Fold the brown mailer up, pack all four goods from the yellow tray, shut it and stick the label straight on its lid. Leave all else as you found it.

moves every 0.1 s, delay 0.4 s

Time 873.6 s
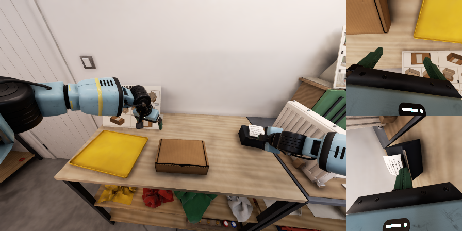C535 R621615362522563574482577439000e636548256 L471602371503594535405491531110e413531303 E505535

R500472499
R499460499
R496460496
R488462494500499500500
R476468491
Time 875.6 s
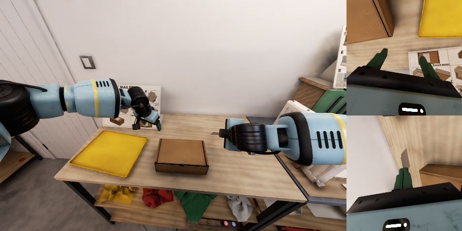C535 R557592346513565575490576436000e618533275 L474603368514593533414494551078e409533302 E505535

R448500489500497500500e457500518 L516503483502535494479
R454501490 L515504482502535494500
R464502491499498500500 L514505482501532494500
R480500496 L509502489501520496500
R494500499
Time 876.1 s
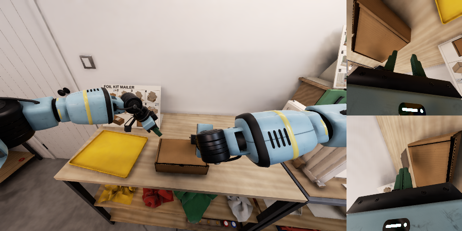C535 R527593340508564576493577436000e596532289 L484605359543589517464500593037e402543300 E505535

L501501499500501500500
hold
hold
hold
hold
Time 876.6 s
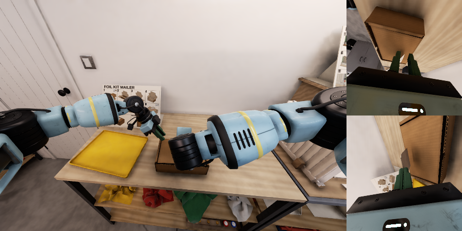C535 R511593337506565576495576435000e582533294 L490607352553585497507499600020e404550302 E505535

hold
R501500500
hold
hold
hold
R503506507500499500500 L500500499
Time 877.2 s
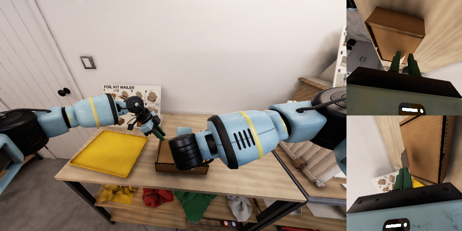C535 R511593337506565576495576435000e582534294 L490607352553585497507499600020e404551302 E505535

R504514513500498500500 L502500499
R503519507500498500500 L514504500
R501521498 L528508500
R500521491 L534510498
R500520488 L534510498
R499520487e495510502 L532510498
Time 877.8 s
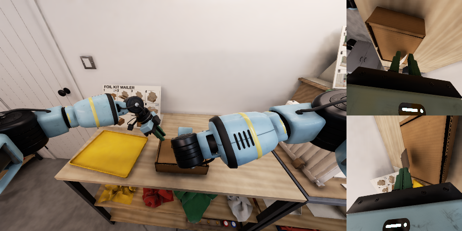C535 R513596340505565576496576435000e583535294 L490607352553585497507499600020e404551302 E505535

R499521488e494510503 L529511498
R499521491 L523512497
R500520493 L516515497
R500510496 L509513500
R500504498 L503513500
